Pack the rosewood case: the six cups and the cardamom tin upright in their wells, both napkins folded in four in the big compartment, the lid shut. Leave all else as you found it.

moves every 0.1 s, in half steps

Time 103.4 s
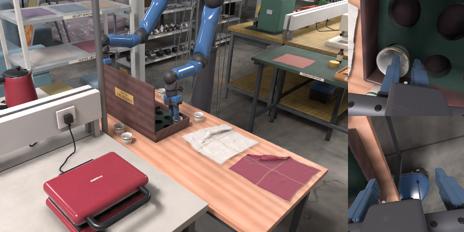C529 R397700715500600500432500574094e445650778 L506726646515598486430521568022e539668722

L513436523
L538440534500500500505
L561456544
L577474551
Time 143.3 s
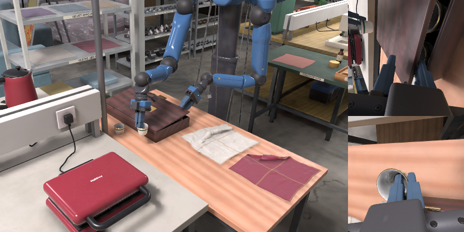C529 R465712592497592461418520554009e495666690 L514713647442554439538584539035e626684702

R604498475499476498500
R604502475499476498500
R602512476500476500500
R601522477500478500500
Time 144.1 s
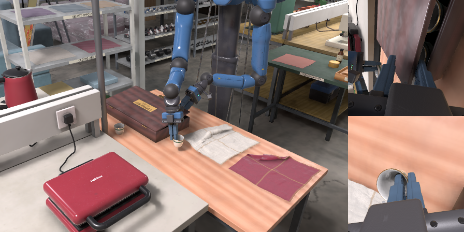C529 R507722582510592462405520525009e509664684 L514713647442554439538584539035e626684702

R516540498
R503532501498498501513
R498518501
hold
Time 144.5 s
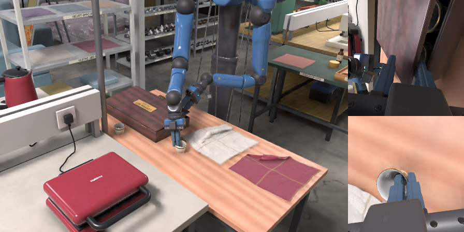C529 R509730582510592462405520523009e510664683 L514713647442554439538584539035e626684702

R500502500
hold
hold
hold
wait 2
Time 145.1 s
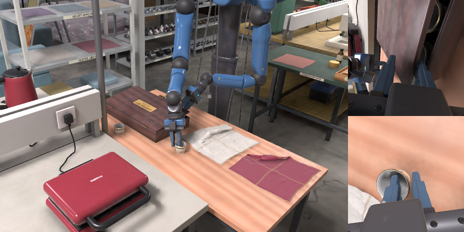C529 R509730582510592462405520523022e510664683 L514713647442554439538584539035e626684702

R496472512
R488444524502502499500
R470434534505504502500
R450438536509504505503
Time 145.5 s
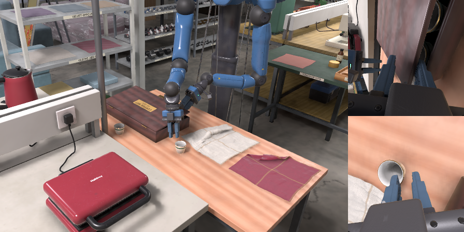C529 R504719587508593464405518525022e509667688 L514713647442554439538584539035e626684702

R426448536514506507500
R408462539519510510504
R400474541522512511500
R396486542522512511500
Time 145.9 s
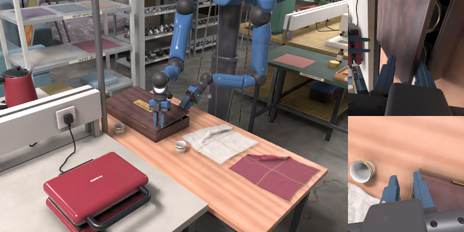C529 R484711596500597477406508534026e503666687 L514713647442554439538584539035e626684702

R396494542522510513500
R397498544522510513504
R396500542522512513500
R396506542522512513500
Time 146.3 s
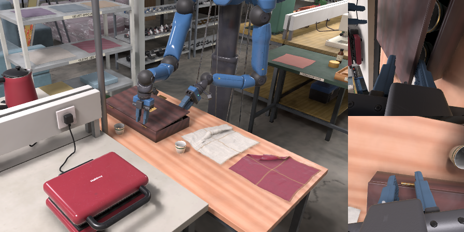C529 R461711606490599494410493542030e495662685 L514713647442554439538584539035e626684702

R400508541520512511500
R404510541520510511500
R419512535517508510500
R441510526512506508500
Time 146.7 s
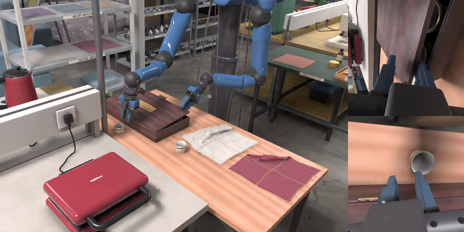C529 R443713613483598507413482546030e487656682 L514713647442554439538584539035e626684702

R469504515506504504500
R491500504
hold
hold
hold
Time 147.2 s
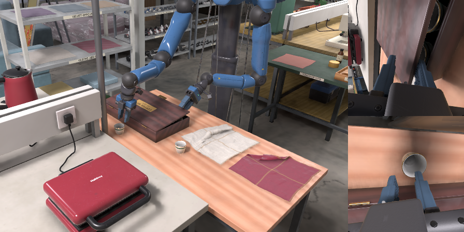C529 R439714615482598510414479547030e485655681 L514713647442554439538584539035e626684702

hold
R500524500
R498548501
R494554502
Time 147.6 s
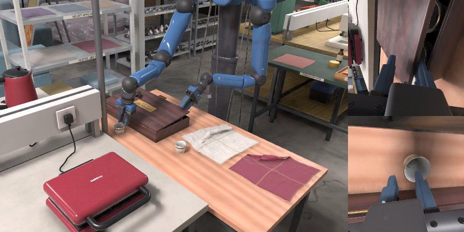C529 R439721615482598510414479547030e485654680 L514713647442554439538584539035e626684702

R493548503
R495542504
R494532502500500500470
R496518502
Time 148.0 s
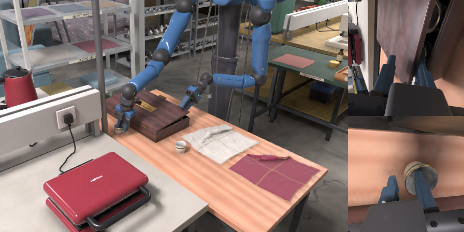C529 R437729615482598510414479547030e483652679 L514713647442554439538584539035e626684702

R498508501
hold
hold
hold
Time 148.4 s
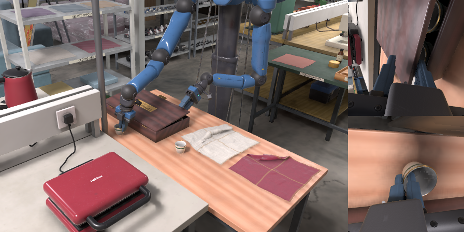C529 R437730616482598510414479547008e483651678 L514713647442554439538584539035e626684702

hold
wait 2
R500468500
R502438495498498501500
R514434471493492503500
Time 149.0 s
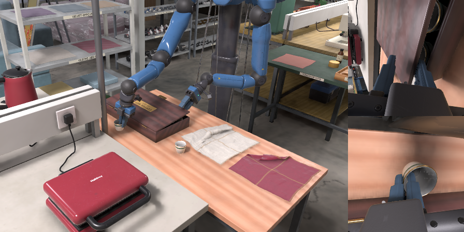C529 R438722614481598508414479546008e484654680 L514713647442554439538584539035e626684702

R524444443486486508500
R537456420481480512500
R548468411479474513500
R566478419485470510500
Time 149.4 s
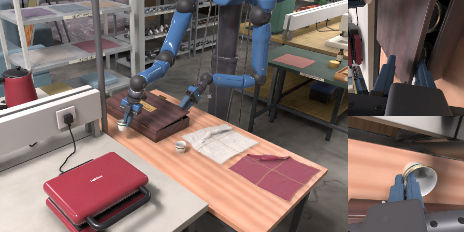C529 R447713597473596492409477534008e490654677 L514713647442554439538584539035e626684702

R581486435490470506500
R594492451495468504500
R602498465499468503500
R606502474501468502500
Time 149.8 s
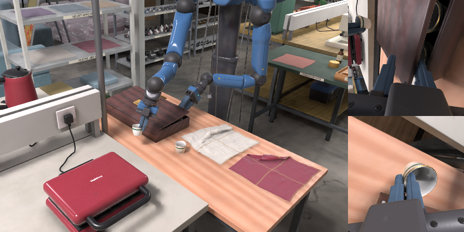C529 R468712587473595482404475512008e499655675 L514713647442554439538584539035e626684702

R607506481503468501500
R605516498509468501500
R603528519516470498500
R596538539521474498500
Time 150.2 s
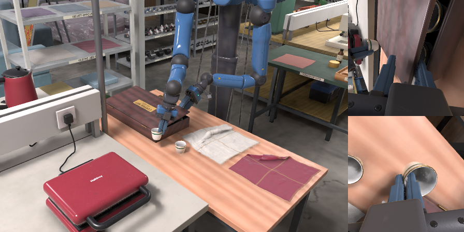C529 R489715587477596483404475490008e509657676 L514713647442554439538584539035e626684702

R584542548523478497500
R560546542519484499500
R539546527513488499500
R518542512
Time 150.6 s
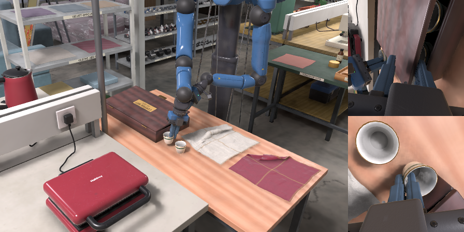C529 R504727596479598494406479473008e515660679 L514713647442554439538584539035e626684702

R503532503502498499514
R498518501
R500506500
R500502500
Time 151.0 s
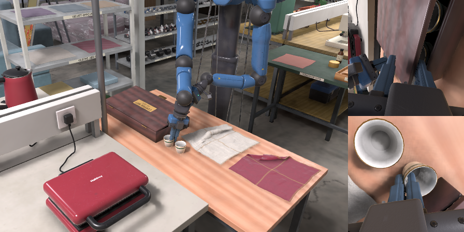C529 R504730596480598494406479472008e515659678 L514713647442554439538584539035e626684702

hold
hold
hold
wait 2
R507468501
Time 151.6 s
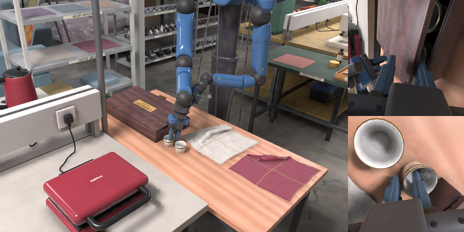C529 R504730596480598494406479473022e515659678 L514713647442554439538584539035e626684702

R509438507500502500504
R489428520497506499500
R462434533497508497510
R436448543497512497500 L500498500500500500500
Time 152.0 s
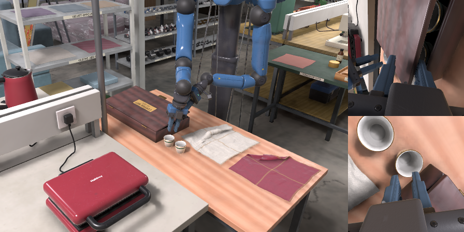C529 R501716600480598493405479476022e514664683 L514713647442554439538584539035e626684702

R419462550496516495516
R410476556496518495500
R409486557494518496506
R408494555494518496500
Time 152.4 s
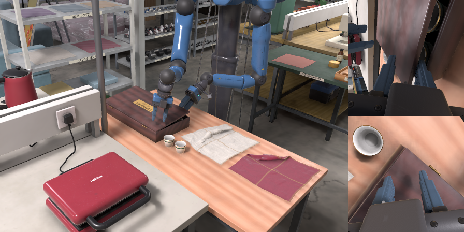C529 R482710611483598491402482490044e506671693 L514713647442554440538584539035e626684702

R408498555494518496506
R406498555495518498500
R409500557495518498506
R408500555494518496500
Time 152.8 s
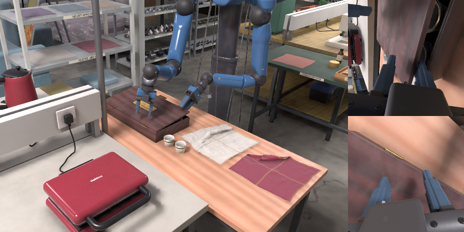C529 R462710623484598489401485504056e499674702 L514713647442554440538584539035e626684702

R408500555494518496506
R408498555494518496500
R409500557494518496506
R408500555494518496500
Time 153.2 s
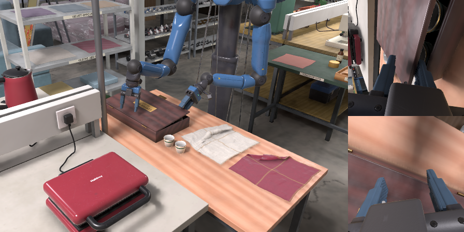C529 R441710636487598486402489518068e492675708 L514713647442554440538584539035e626684702

R408500555494518496506
R408500555495518498500
R408502555495518498504
R408506555494516496500
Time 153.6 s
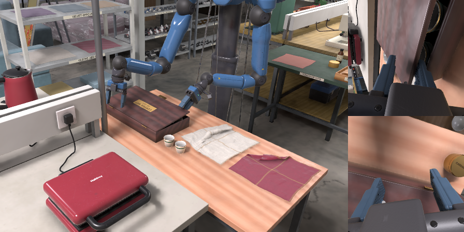C529 R423710646487598484405493530078e483674711 L514713647442554439538584539035e626684702

R410510554494516496500
R411518553494518496500
R415522552495518498500
R429520544495514498500
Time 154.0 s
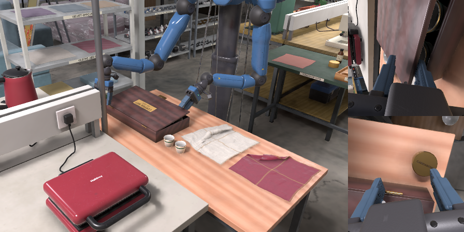C529 R401714660488597480410498544078e473671715 L514713647442554439538584539035e626684702

R446516533496510500500
R471510518498506501500
hold
hold
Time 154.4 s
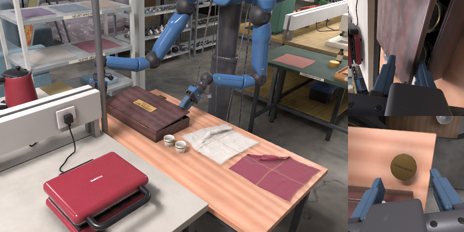C529 R393717664488597479413500549078e469669716 L514713647442554439538584539035e626684702

hold
hold
hold
R501522491
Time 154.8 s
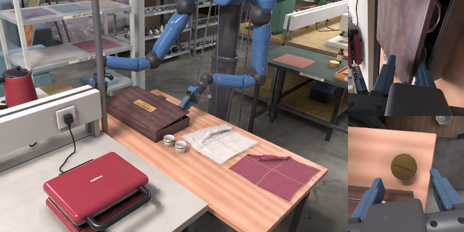C529 R393717664488597479413500549078e469669716 L514713647442554439538584539035e626684702

R500544483
R500550483
R498546486
R497540488
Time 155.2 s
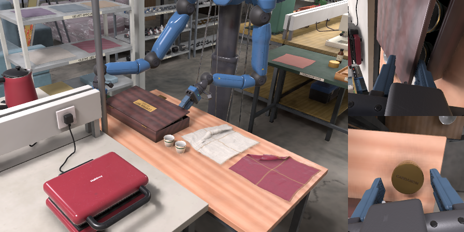C529 R393728660488597479413500548078e469668714 L514713647442554439538584539035e626684702

R497532493500500500466
R497520497
R497508499
hold
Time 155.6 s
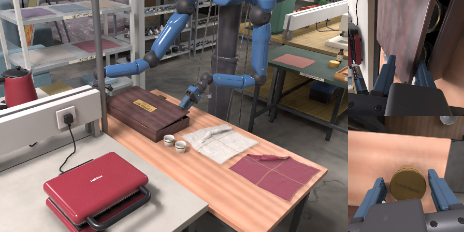C529 R392732659488597479413500548071e467666713 L514713647442554439538584539035e626684702

hold
hold
hold
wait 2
R500470500
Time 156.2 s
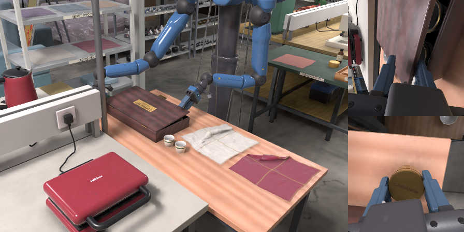C529 R393731660488597479413500548053e467666713 L514713647442554439538584539035e626684702

R501440502
R494424507
R485424517
R465436540
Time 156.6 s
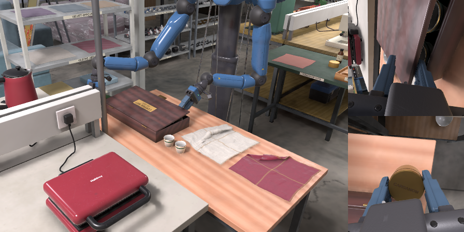C529 R390715662488597479413500548053e467666714 L514713647442554439538584539035e626684702

R450454563
R458472584
R474482595
R497486598
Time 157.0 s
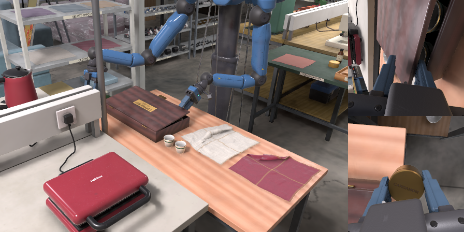C529 R382710679488597479413500548053e463666721 L514713647442554439538584539035e626684702

R513486596
R517486579
R515488559
R510494530
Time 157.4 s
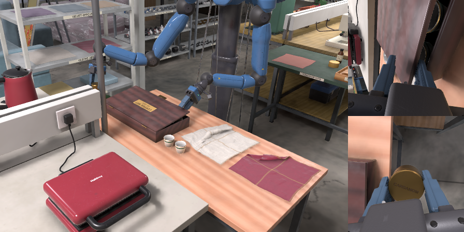C529 R386707697488597479413500549053e467671729 L514713647442554439538584539035e626684702

hold
R500500500
hold
L499494498
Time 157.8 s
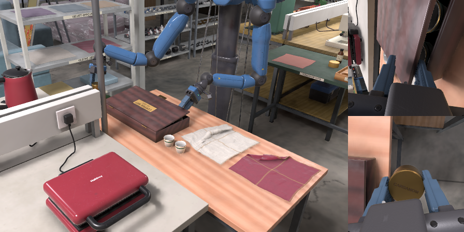C529 R386707697488597479413500548053e467671729 L514713647442554440538584539035e626684702

L494472496
L489448489502500499500
L485436484504500498500
L481432480503500497500
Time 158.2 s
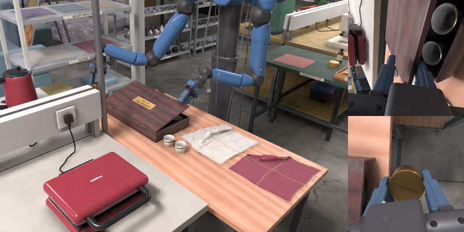C529 R386707697488597479413500548053e467671729 L513704646442556440539583540035e622685701

L474424472503500497500
L467418466505500496500
L460420460510500492500
L456424455513500488500
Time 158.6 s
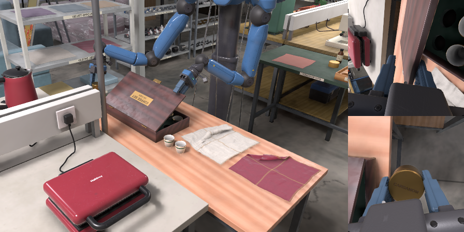C529 R386707697488597479413500548053e467671729 L505685638446563444544578545035e607685696

L452428450512500487500
L449434447514500486500
L447442444514500488500
L444448441514500488500
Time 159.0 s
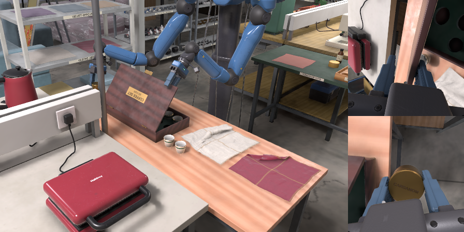C529 R386707697488597479413500548053e467671729 L495673628452572450550569552035e582678684

L440456438514500486500
L439462434514500486500
L439472434514500488500
L440480436513500488500
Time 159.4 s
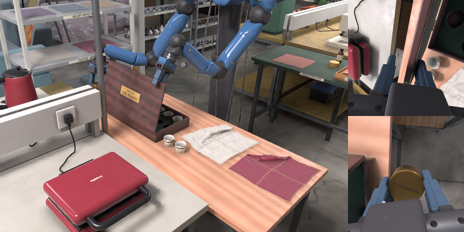C529 R386707697488597479413500549053e467671729 L482665614460582459557557559035e562663670

L448486446509500490500
L461490457508500493500
L480494478
hold
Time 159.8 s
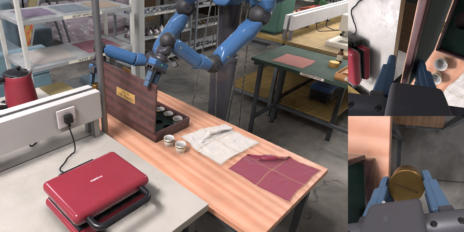C529 R386707697488597479413500548053e467671729 L473663604466587464560549562035e553651662

hold
hold
hold
hold
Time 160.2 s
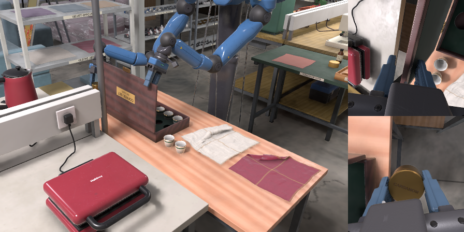C529 R386707697488597479413500548053e467671729 L473663605465587464560550562034e553651662

L498500501
hold
L501500502
hold
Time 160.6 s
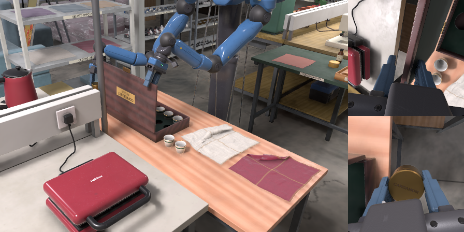C529 R386707697488597479413500548053e467671729 L473663605465587464560550562034e553651662

hold
R531498502 L511474511500500500511
R567496505 L526452522502498499509
R591496502 L549468530504492498500
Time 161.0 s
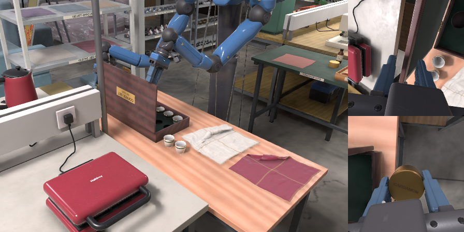C529 R395707698488597479413500549053e473674730 L476657608466587464559550563035e553651662

R604494495 L569500532506484498506
R607496482 L581534530507480497500
R605498471 L583558523509478496500
R600500459499498498500 L580572517509476496500
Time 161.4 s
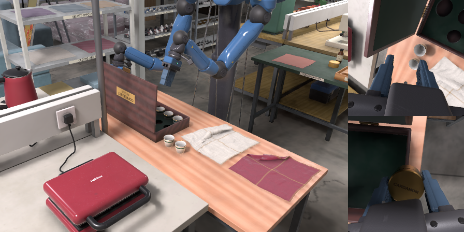C529 R418706693488597479413499549053e491682733 L494666614473590464550545574040e561661667

R596498448 L579574513511474495495
R590498440 L573580505511470495500
R586500435 L566584493513468495497
R584500431 L554588478512468493500
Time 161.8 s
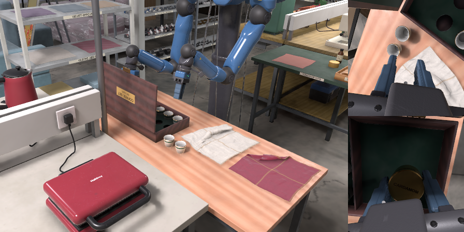C529 R438706680488597479412500548053e502684734 L509684614484593468532536588032e573671671

R584498429 L541588464512468493500
R581500428 L527584448513470495500
R580502426 L512580439511472495500
R574506422 L503576434509472496500
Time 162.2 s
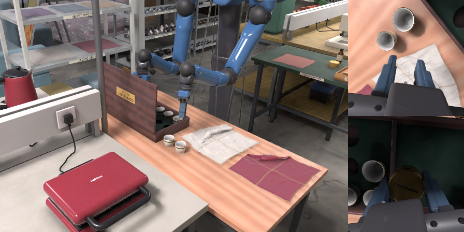C529 R456706664488597479412499548053e507684733 L514703602495596474513526596032e576671667

R568510416 L498570432509474496497
R558514408 L496556441507478497500
R544520402 L495540457504484500500
R531524401 L497520477503492501500
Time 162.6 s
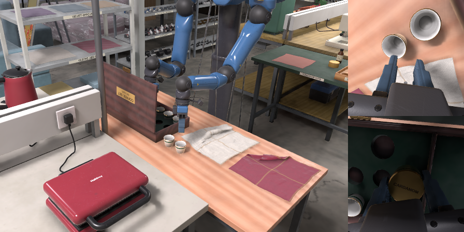C529 R467710644488597479412500548053e506683725 L514714590500598479498521598029e571664659

R521526403 L498504494500498500500
R510524418
R503520438
R499510466
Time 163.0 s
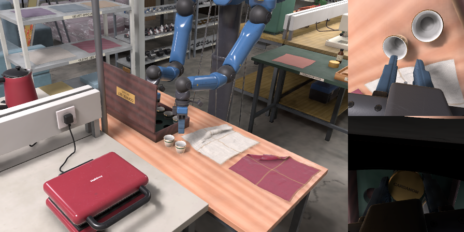C529 R469716628488597479412500548053e504680713 L514714590500598479498521598029e571663658

hold
R500498500
hold
hold
hold
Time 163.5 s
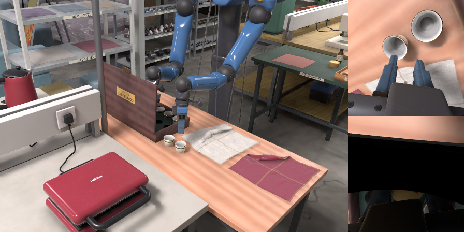C529 R469716628488597479412500548053e503679712 L513714590500598479498521598029e571663658

hold
L499498498
hold
hold
hold
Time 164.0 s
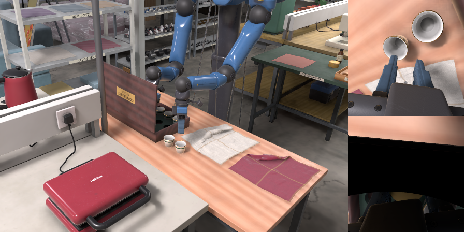C529 R469716627488597479412500548053e503679712 L513714590500598479498521598029e571663658

R499520498
R500540494
R500542496
R499534498
